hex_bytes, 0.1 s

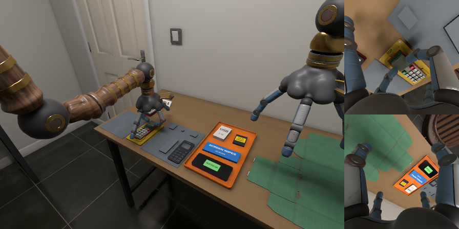R 334 313 397, 0 100 0, -78 0 63, 195, tips 0 -110 179, 109 0 179, 0 109 179, -109 0 179. L -131 520 747, -1 100 5, 81 3 -59, 37, tips 0 28 163, 140 0 162, 0 -29 163, -140 0 163. Base. Camera 1358, -3 53 85, 100 5 0

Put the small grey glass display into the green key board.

8008008008008008000008008008008008008008008008008008008008037E4820800800800D2A800800800800800800800800800800800800800800800
